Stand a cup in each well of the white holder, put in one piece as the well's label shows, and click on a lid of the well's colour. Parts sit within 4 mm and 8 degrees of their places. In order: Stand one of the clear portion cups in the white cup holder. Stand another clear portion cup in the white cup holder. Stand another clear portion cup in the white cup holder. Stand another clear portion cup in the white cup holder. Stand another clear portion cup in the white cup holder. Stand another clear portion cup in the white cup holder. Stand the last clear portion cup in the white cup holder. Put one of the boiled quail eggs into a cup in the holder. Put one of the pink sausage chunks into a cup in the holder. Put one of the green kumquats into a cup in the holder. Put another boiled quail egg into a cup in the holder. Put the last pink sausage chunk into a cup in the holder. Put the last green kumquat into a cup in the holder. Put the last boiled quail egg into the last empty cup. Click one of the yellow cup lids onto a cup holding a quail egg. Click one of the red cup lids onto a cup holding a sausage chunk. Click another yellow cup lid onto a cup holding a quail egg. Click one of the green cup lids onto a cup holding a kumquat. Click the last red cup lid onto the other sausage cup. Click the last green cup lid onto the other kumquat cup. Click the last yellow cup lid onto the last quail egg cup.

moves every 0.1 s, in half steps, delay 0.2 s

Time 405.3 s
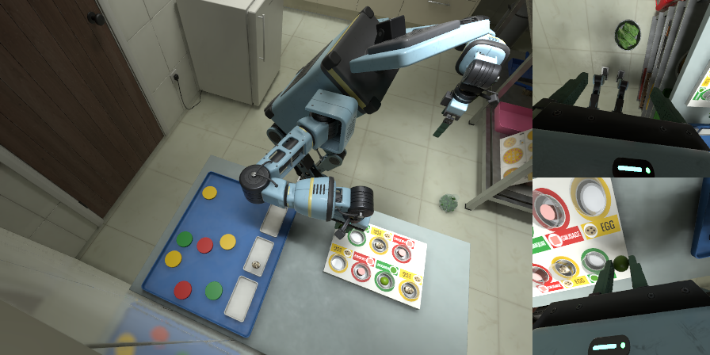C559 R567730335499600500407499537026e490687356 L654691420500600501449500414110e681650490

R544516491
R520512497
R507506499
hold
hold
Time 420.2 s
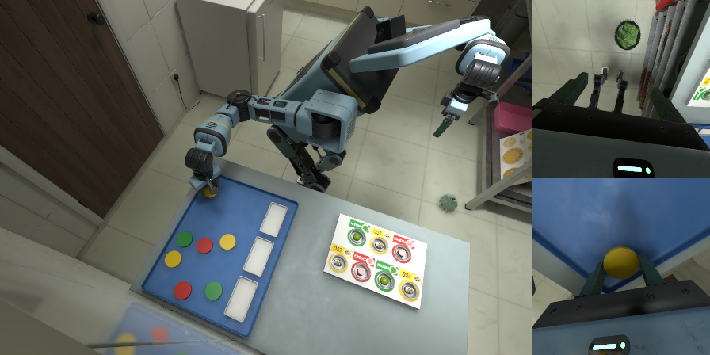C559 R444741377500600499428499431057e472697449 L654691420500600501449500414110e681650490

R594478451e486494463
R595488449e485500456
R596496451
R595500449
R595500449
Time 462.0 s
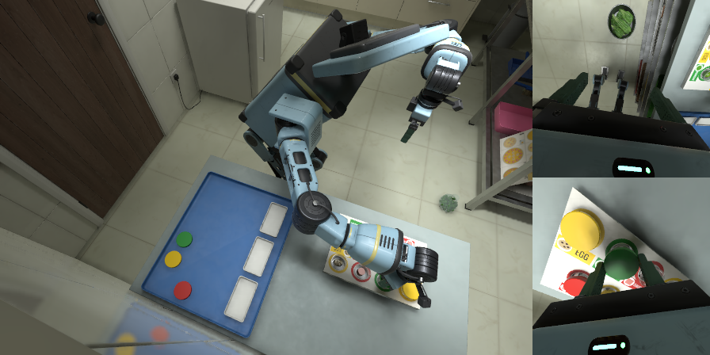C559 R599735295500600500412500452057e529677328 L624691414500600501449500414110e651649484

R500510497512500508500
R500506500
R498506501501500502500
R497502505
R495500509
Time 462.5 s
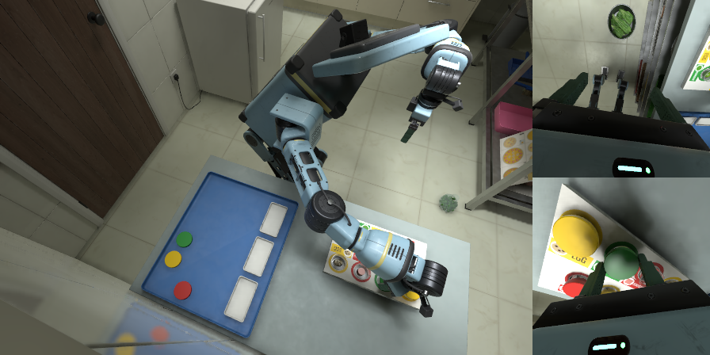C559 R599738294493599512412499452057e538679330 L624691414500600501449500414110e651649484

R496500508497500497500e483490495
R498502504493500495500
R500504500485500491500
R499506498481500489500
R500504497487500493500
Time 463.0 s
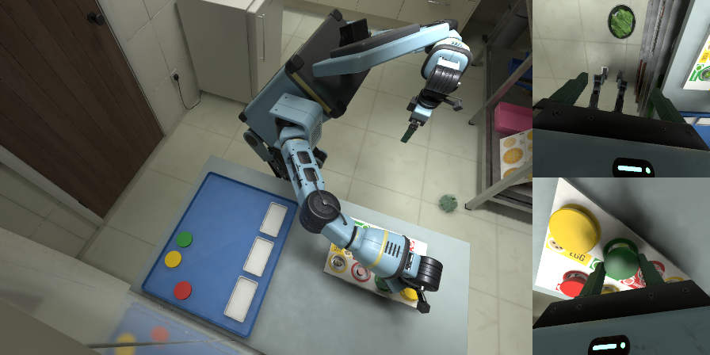C559 R598739295495600508412500452057e534678329 L624691414500600501449500414110e651649484

R502502496495500497500
R503500497
R502500499
hold
hold
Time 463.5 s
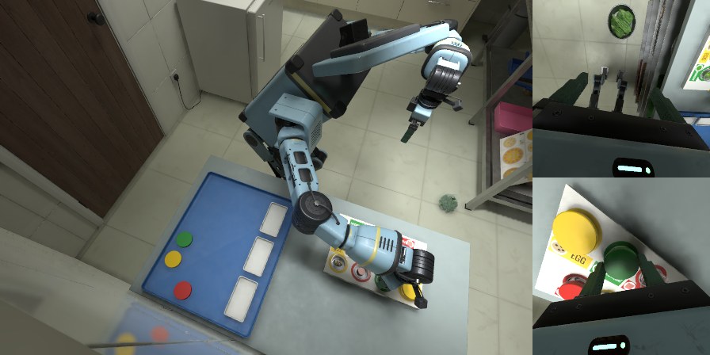C559 R599739295500600500412500452057e529677328 L624691414500600501449500414110e651649484

R500506500
R500512500
R500516500
R500522500
R499524498
hold
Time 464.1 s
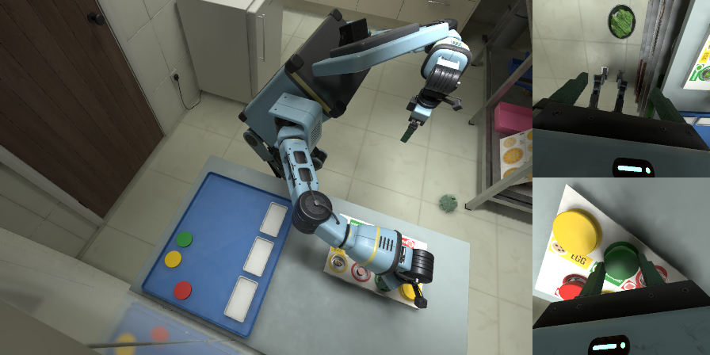C559 R599740295500600500412500452057e529677328 L624691414500600500449500414110e651649484

hold
R500512500
R500504500501500502511
hold
R500502500
hold
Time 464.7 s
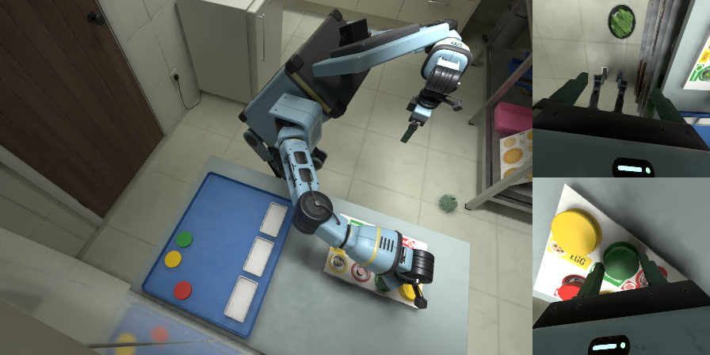C559 R599740295500600500412500452068e529677328 L624691414500600501449500414110e651649484

R500494500
R499470498499504498500
R489448499500508500500
R453454499500510500500
R415476499500512500500
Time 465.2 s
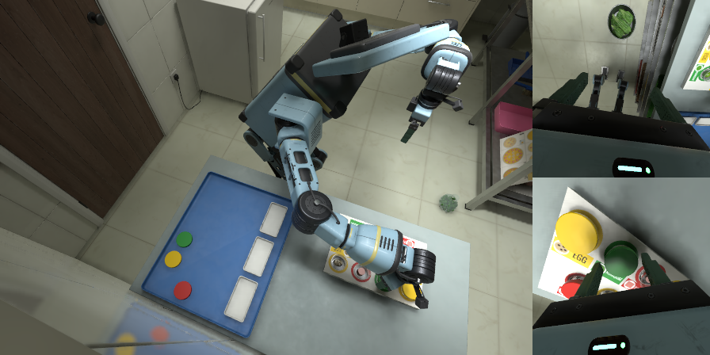C559 R598736294500600500411500454068e529676328 L624691414500600501449500414110e651649484

R394490495500516500500
R393496494500516500500
R395500497501514502500
R395502497501514502500
R394500495501516502500
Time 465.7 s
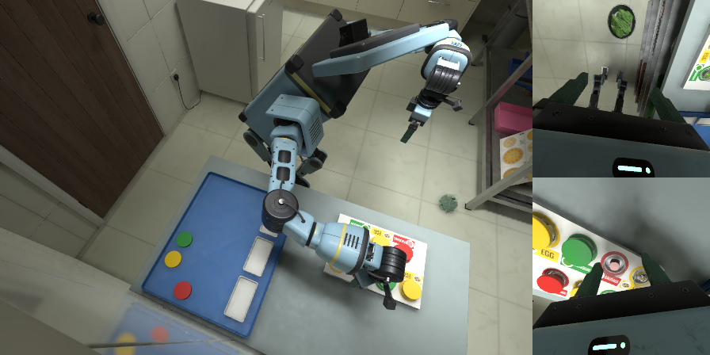C559 R574731293500600500406500466068e507675328 L624691414500600501449500414110e651649484

R392500497500516500500
R392500497500514500500
R394500495501514502500
R395500494501516502500
R394500495500516500500e436530538
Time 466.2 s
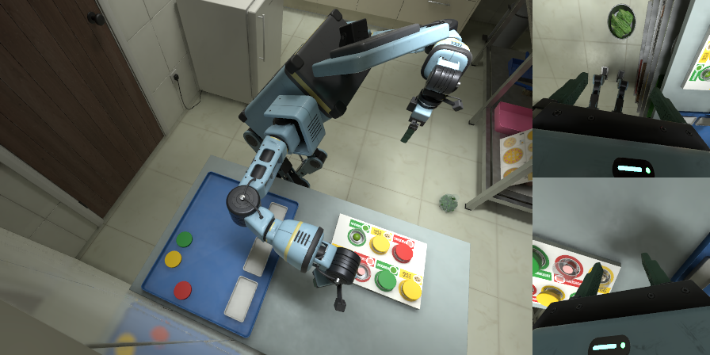C559 R544731292500600500402500480068e482682335 L624691414500600501449500414110e651649484

R394500495500514500500e440526543
R394500495500514503500e447524543
R395500497501514502500e454520539
R394500495501516502500
R394498495500516500500
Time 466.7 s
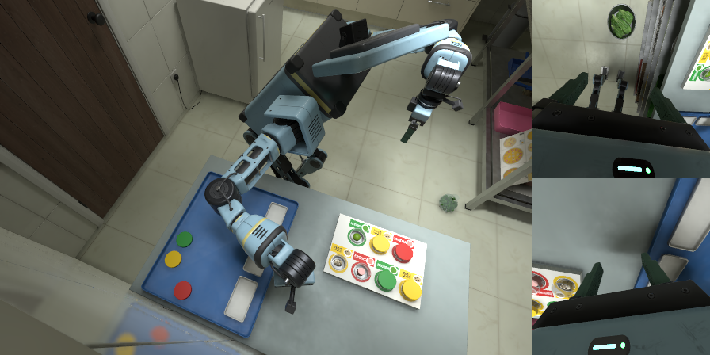C559 R518731290500600500400500492068e465690346 L624691414500600500449500414110e651649484

R394498495498516501500
R394500495500514503500
R394500495500514500500e472496533
R394500495500516500500e472484533
R394500495498516501500e479490525
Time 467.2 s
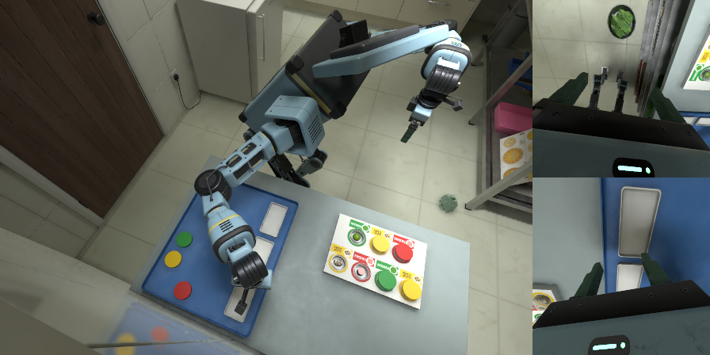C559 R486731289500600500400500508068e455695357 L624691414500600501449500414110e651650484

R394502495500514503500e485494520
R394502495501514502500
R393506494498516501500
R394510495498516501500
R397516496498514501500
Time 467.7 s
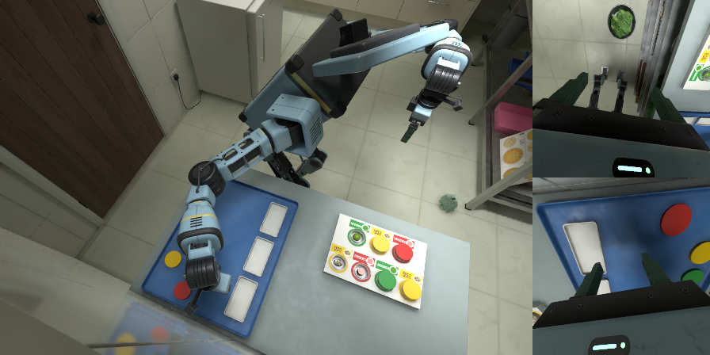C559 R456731287500600501403500523068e450693363 L624691414500600501449500414110e651649484

R401526495498514501500
R418536494501512502500
R441544496501510502500
R466536496
R488524497
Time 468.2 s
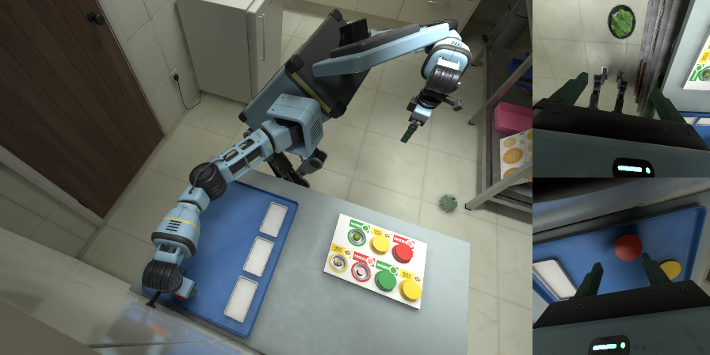C559 R432737286501600501406501534068e451692361 L624691414500600500449500414110e651649484

R499512498498500501500
hold
hold
hold
hold
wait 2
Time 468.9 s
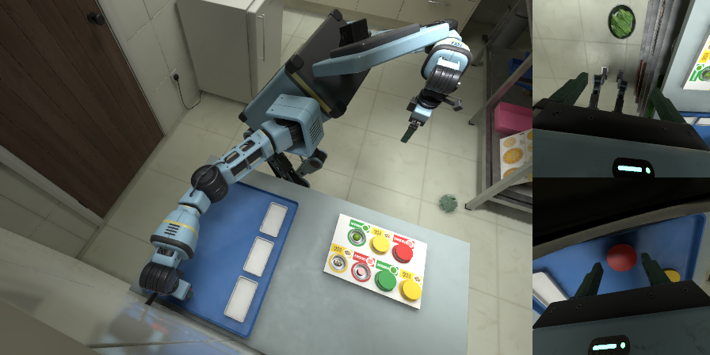C559 R428743286500600500407500536068e452693359 L624691414500600501449500414110e651649484

R503500500
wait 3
R500516503
R501532504
R500532503
R500522500
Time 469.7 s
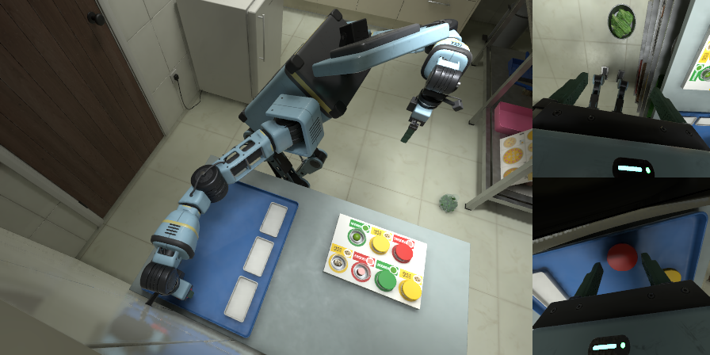C559 R428744286500600500407500536068e452694360 L624691414500600501449500414110e651649484

R500514500
R500508500
R500504500
hold
R500502500500500500480
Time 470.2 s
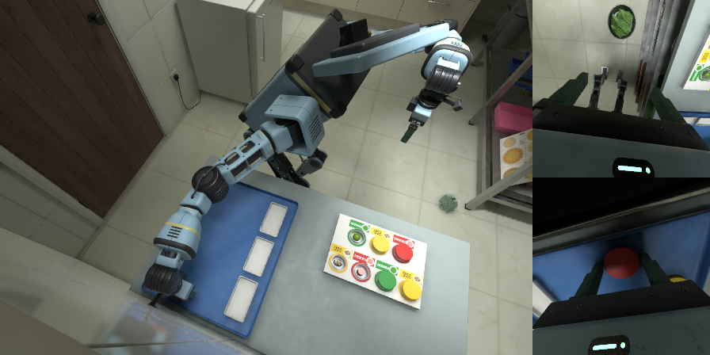C559 R428750287500600500407500536068e452696360 L624691414500600501449500414110e651649484

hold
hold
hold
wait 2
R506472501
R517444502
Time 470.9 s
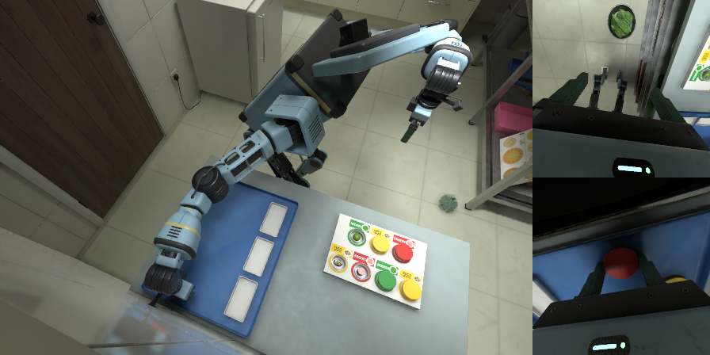C559 R428750286500600500407501536058e452696360 L624691414500600501449500414110e651649484

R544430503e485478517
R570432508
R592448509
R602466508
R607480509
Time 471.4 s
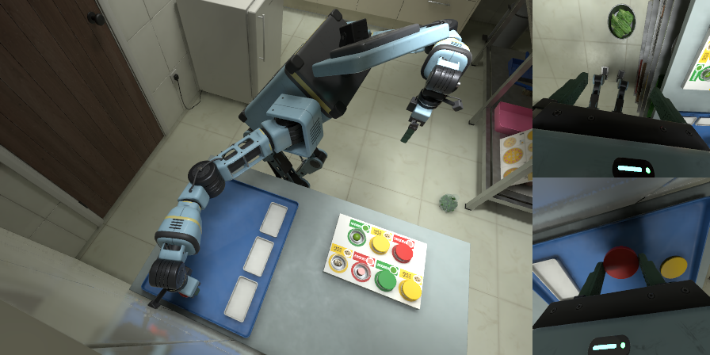C559 R437737288500600500407500536058e449693364 L624691414500600501449500414110e651649484

R610490509
R611496511e507504489
R613500510e510500484
R611502511
R611500511
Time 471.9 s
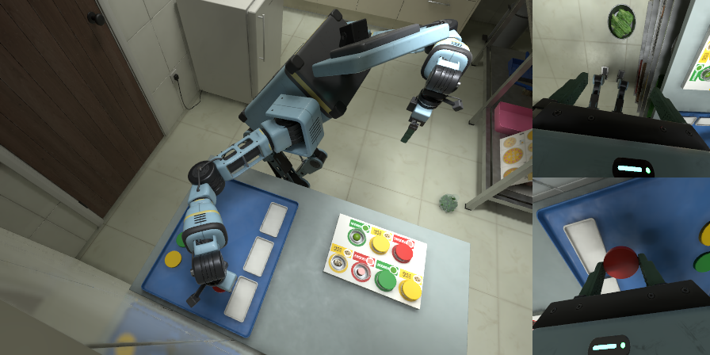C559 R466731290499600500407500537058e449695364 L624691414500600501449500414110e651649484

R613500510
R610502509
R610502509
R610500509
R608500510e539474456
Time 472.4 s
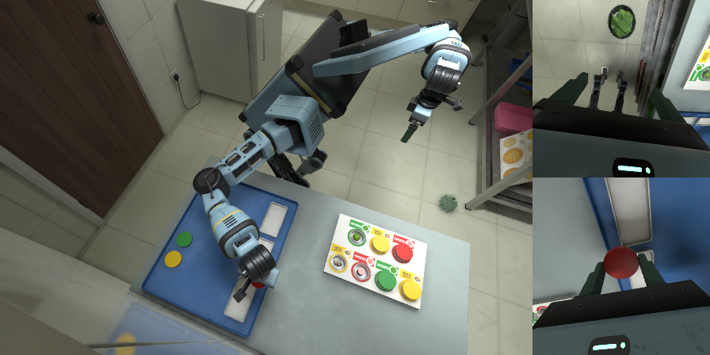C559 R496731294499600500407500537058e455695357 L624691414500600501449500414110e651649484

R608500510
R608500510
R608500510
R608500510
R608500510
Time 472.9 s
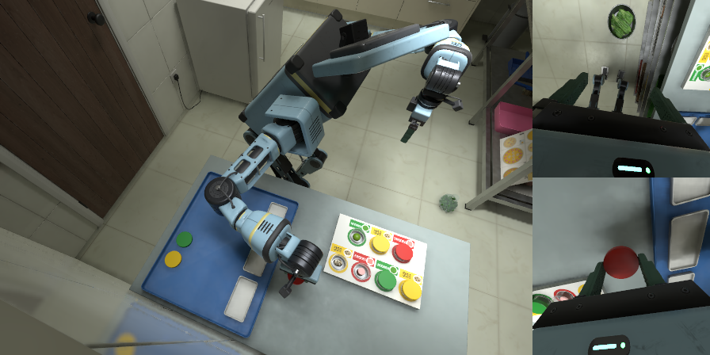C559 R526731297500600500407500537058e466689345 L624691414500600501449500414110e651649484

R607502509
R607502509
R608504510
R606508510
R593512507e579486477
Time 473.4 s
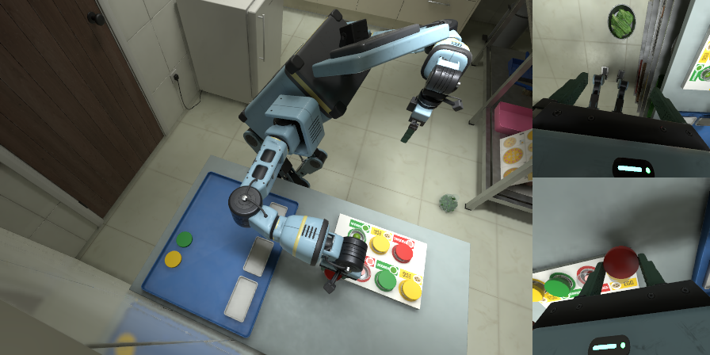C559 R556731300499600500407500537058e486681333 L624691414500600501449500414110e651649484

R577514507e569496483
R549514504
R524512501
R507508502
hold
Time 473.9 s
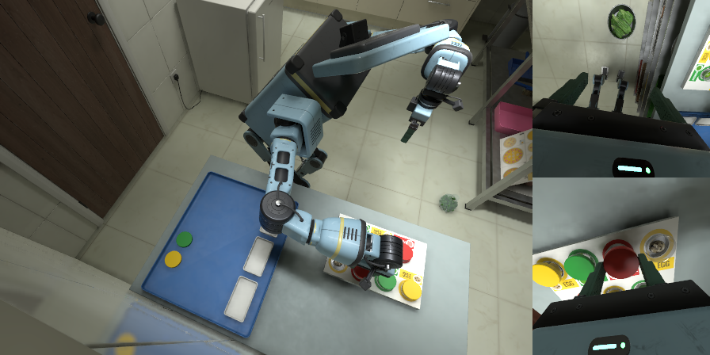C559 R579734302500600500407500536058e505677328 L624691414500600501449500414110e651649484

R500500500
hold
hold
R499506496510500497500
R498510494519500492500
R498512494519500492500
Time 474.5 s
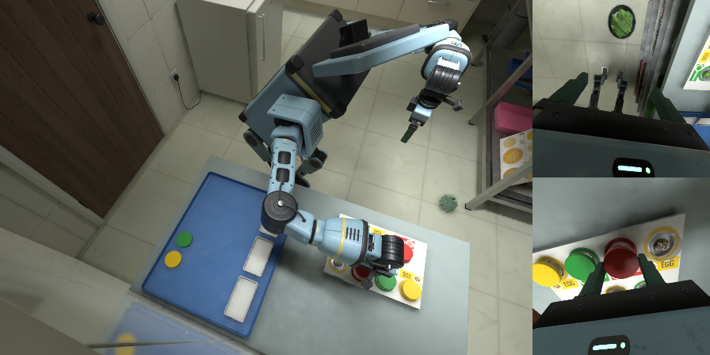C559 R580736302500600501407500536058e506677328 L624691414500600501449500414110e651649484

R497510497513500494500
R500508500507500497500
R503504503
R503502507
R503500510
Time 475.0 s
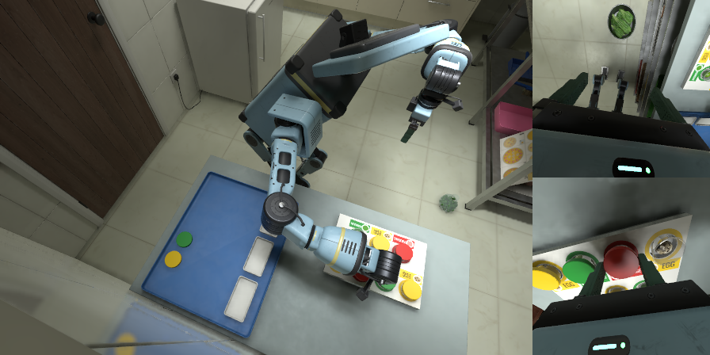C559 R579738301505599514407500536058e506679328 L624691414500600501449500414110e651649484

R503500507497500503500
R503502503493500503500
R500504500484500505500
R499504498478500508500
R499504498485500507500
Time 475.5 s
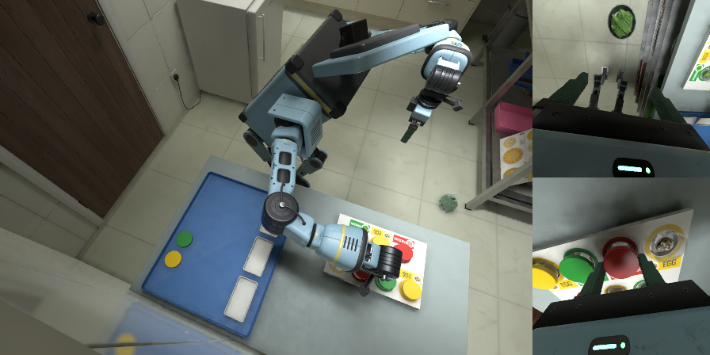C559 R580739303503600509407500537058e507678328 L624691414500600501449500414110e651649484

R497504497
hold
hold
hold
R500506500
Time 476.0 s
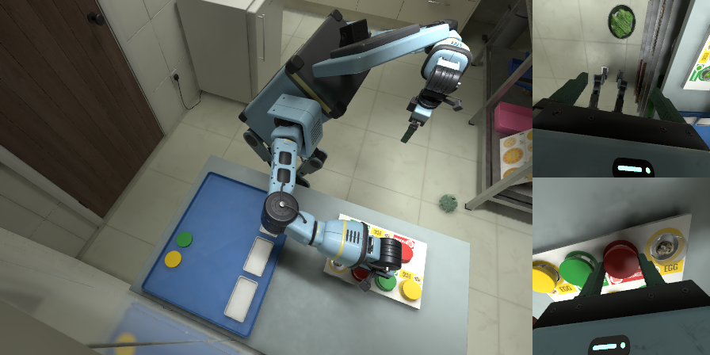C559 R580739302500600500407500537058e507678328 L624691414500600501449500414110e651649484

R500512500
R500516500
R500522500
hold
R499522498
hold
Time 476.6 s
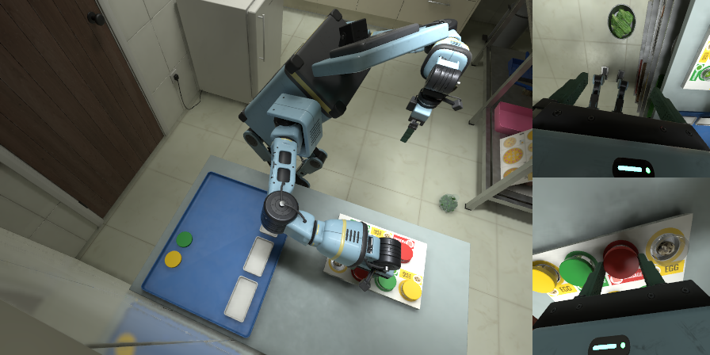C559 R580740302500600500407500537058e507678328 L624691414500600500449500414110e651649484

hold
R499512498
R499506498500500500510
R500504500
hold
hold
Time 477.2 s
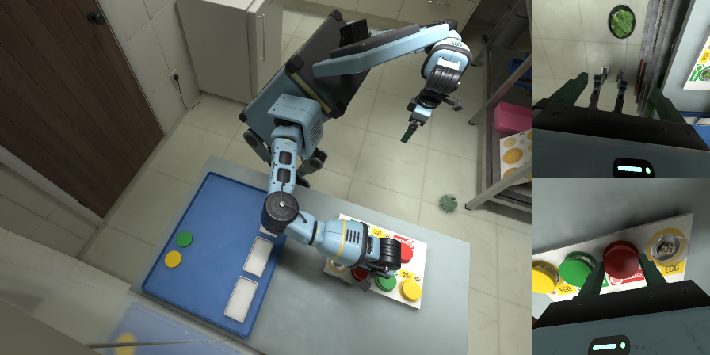C559 R580740302500600500407500537067e507678328 L624691414500600501449500414110e651649484

R500494500500498500500
R500470500500494500500
R493448501500490500500
R458454508500486500500
R420474515500482500500
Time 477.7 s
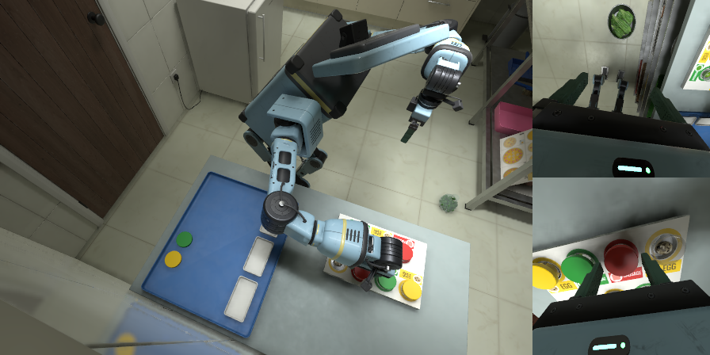C559 R580736302500600500406500534068e506677328 L624691414500600501449500414110e651649484

R399490517500482500500
R394498521501482502500
R394502521501480502500
R395502520500480500500
R394500521500480500500e415536550
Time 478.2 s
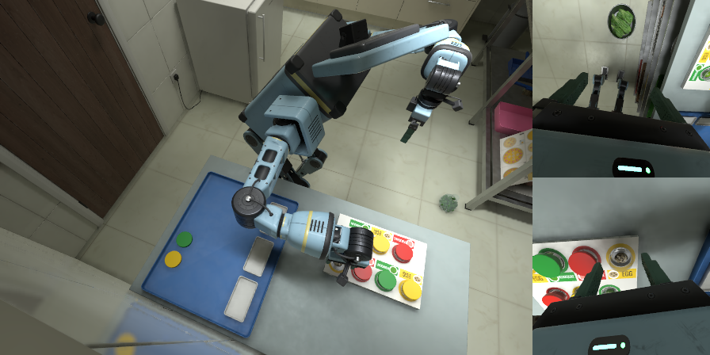C559 R556731306500600500402500518068e486681333 L624691414500600501449500414110e651649484

R394500521501480502500e420530557
R393500519501482502500
R394500518501482502500
R395500520501480502500
R394500521501480502500e439516574
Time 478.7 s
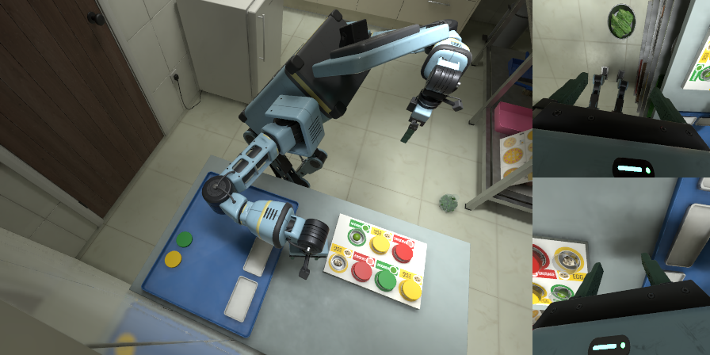C559 R527731312500600500400500499068e463691348 L624691414500600501449500414110e651650484

R394500521500482500500e443498576
R394498521500482500500e449500580
R393498519501480502500e453490582
R394500518501480502500e459482579
R395500520500482503500
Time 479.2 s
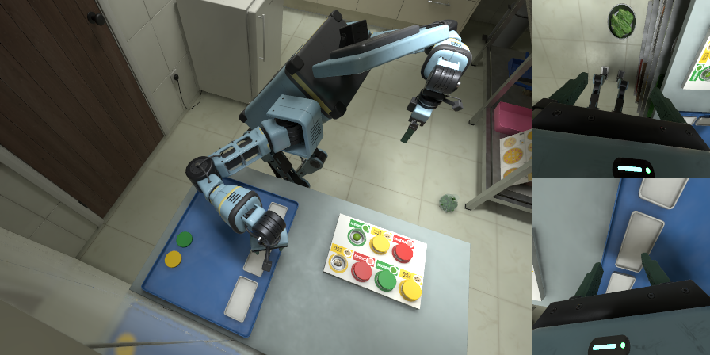C559 R498731317501600500402501481068e446696369 L624691414500600500449500414110e651650484

R395498520498482501500
R394498518500480500500
R395500520501480502500
R395502520501482502500
R395502520500482500500
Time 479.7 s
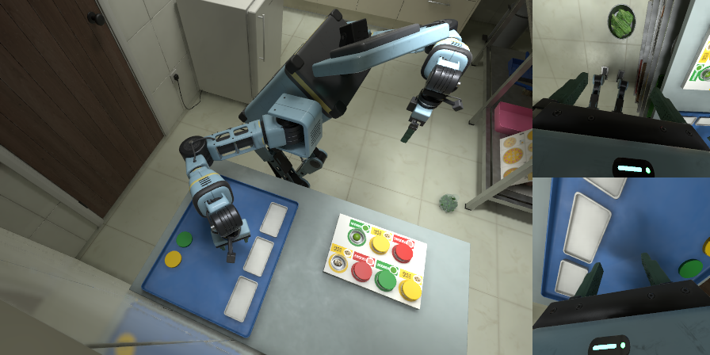C559 R468731322500600500407500463068e438694390 L624691414500600501449500414110e651649484

R394506518500480500500
R394510518498480501500
R395516520498480501500
R400524519501482502500
R418536517501484502500
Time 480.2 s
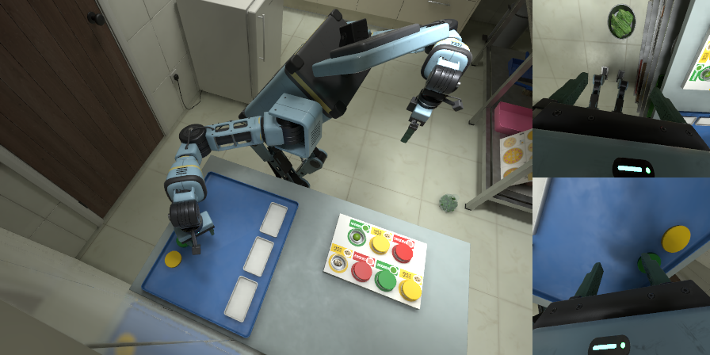C559 R439733327501600500415500447068e435694403 L624691414500600501449500414110e651649484

R442544511498488501500
R467538506498494501500
R487524503
R497512500
hold
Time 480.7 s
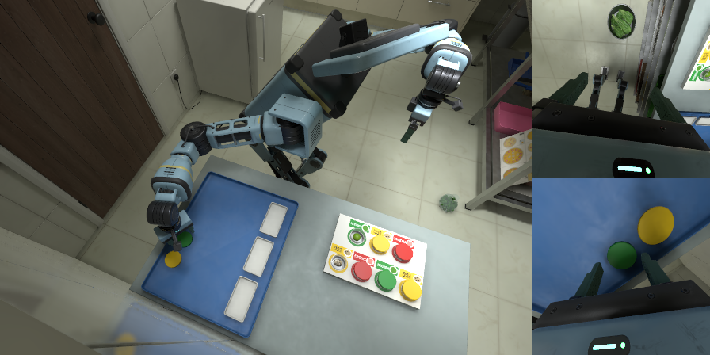C559 R422742330500600500422500438068e435696407 L624691414500600501449500414110e651649484

R502502499
hold
hold
hold
R500514500
R500528503
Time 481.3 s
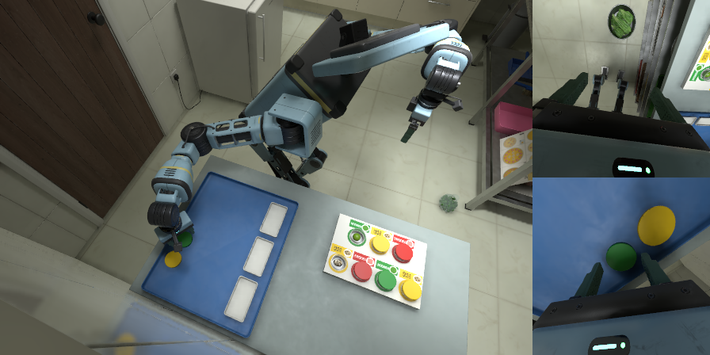C559 R422744330500600500422500438068e435697407 L624691414500600501449500414110e651649484

R500530503
R500522500
R500514500
R500508500
R500504500
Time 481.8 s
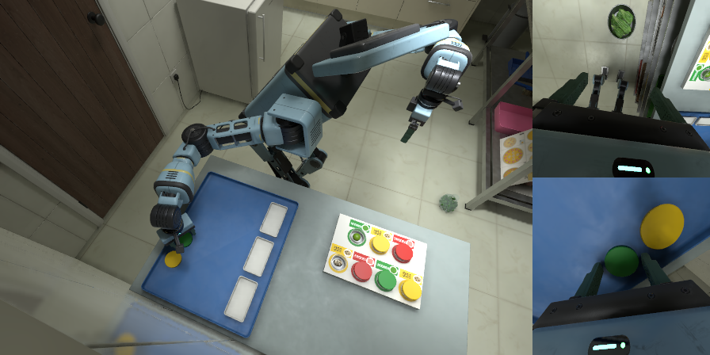C559 R422749330500600500422500438068e436699407 L624691414500600501449500414110e651649484

hold
R500500500500498500480
hold
hold
hold
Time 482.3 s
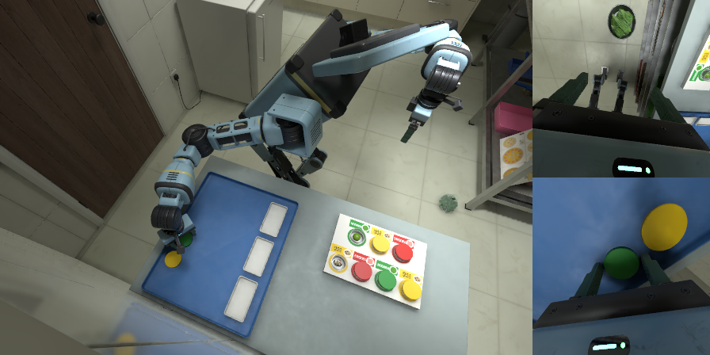C559 R422750330500600500422500437068e436700407 L624691414500600501449500414110e651649484

hold
hold
hold
hold
hold
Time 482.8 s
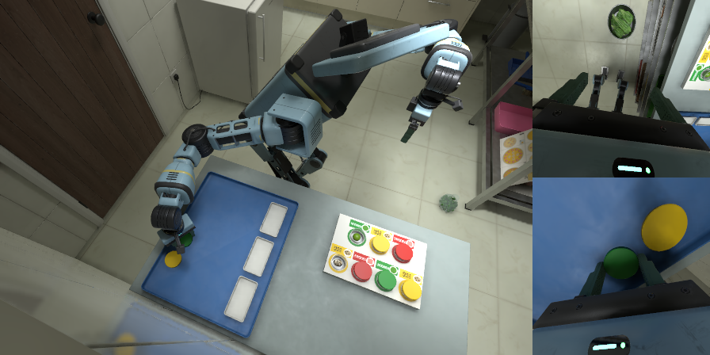C559 R422750330500600500422500437057e436700407 L624691414500600501449500414110e651649484

hold
R506472501
R516444500
R541432500
R566432499
R584446499
R597464499
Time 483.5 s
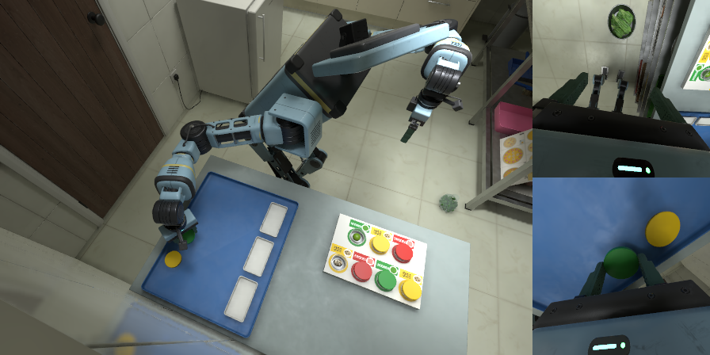C559 R429739331500600499422499437057e435696408 L624691414500600501449500414110e651649484

R605478500
R605488500
R605496500
R607500502
R607500502
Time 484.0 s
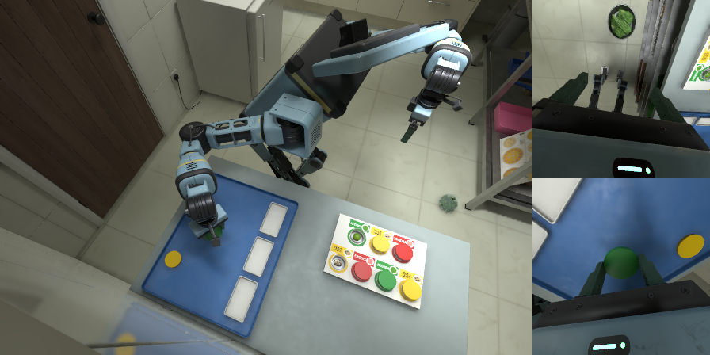C559 R455731331499600499422499437057e435694405 L624691414500600501449500414110e651649484

R607500499502500499500
R607500499
R605502500
R605502500
R605500500
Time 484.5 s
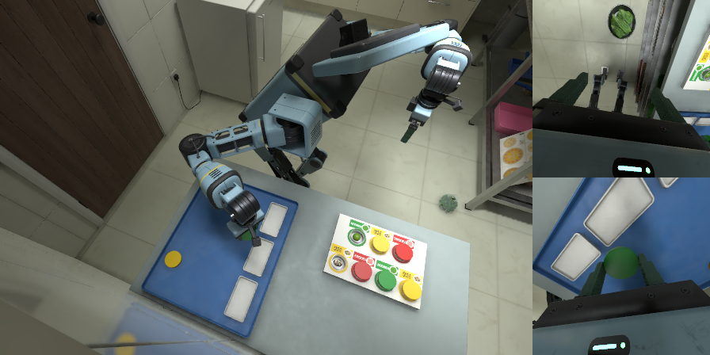C559 R485731331499600500422499437057e437694392 L624691414500600501449500414110e651649484

R605500500
R605500500
R605500500
R605500500
R605500500e564474413
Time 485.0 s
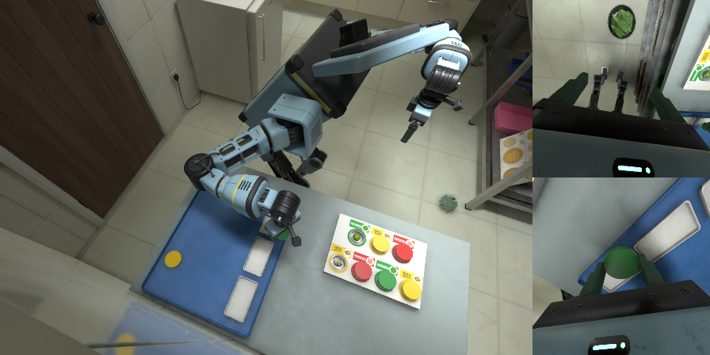C559 R514731332499600500422499437057e445692370 L624691414500600501449500414110e651649484

R605500500
R605502500
R605502500
R605502500
R605502500
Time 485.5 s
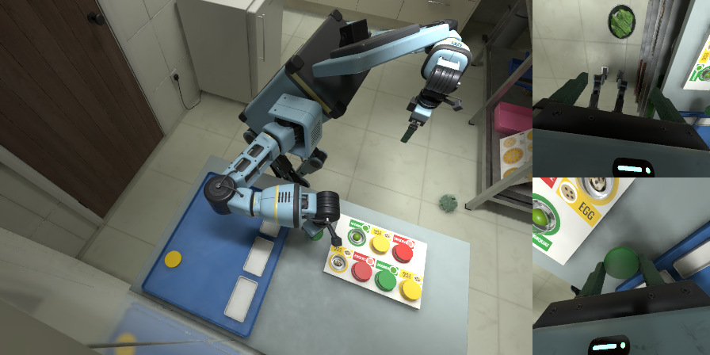C559 R543731332499600500422499437057e465686346 L624691414500600501449500414110e651649484

R604504499
R602508500
R590512500
R572516501
R546514499
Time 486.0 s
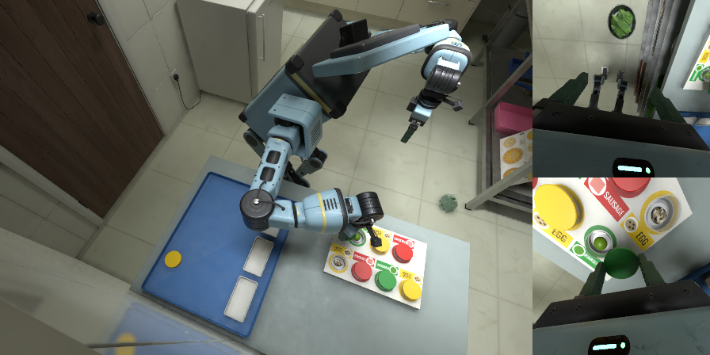C559 R572732333499600500422499437057e492681331 L624691414500600501449500414110e651649484

R522512498
R507508499
hold
hold
hold
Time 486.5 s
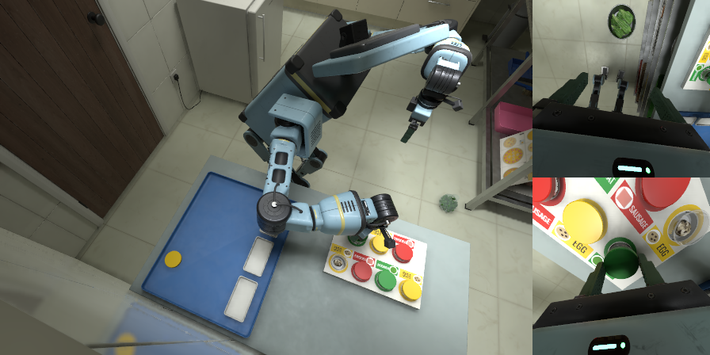C559 R580735333500600500422500437057e503679329 L624691414500600501449500414110e651649484

hold
R503506497508500507500
R505512496517500512500
R505514496517500512500e529492495
R503512497512500508500e520492497
R500506500e512496498
R497504503501500502500
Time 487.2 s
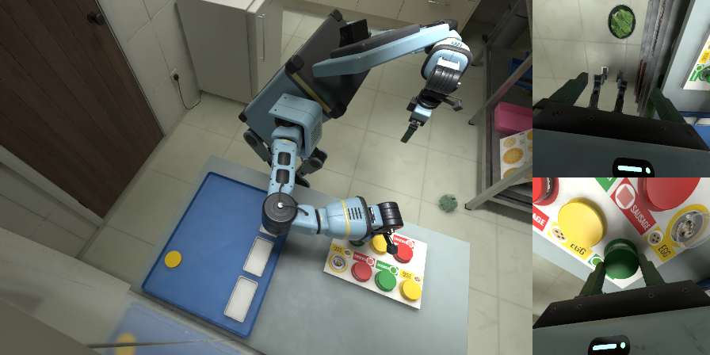C559 R581737332493599509422500437057e507679328 L624691414500600501449500414110e651649484

R497502505
R493502508
R495500507496500498500
R497500503493500495500
R498504501487500490500
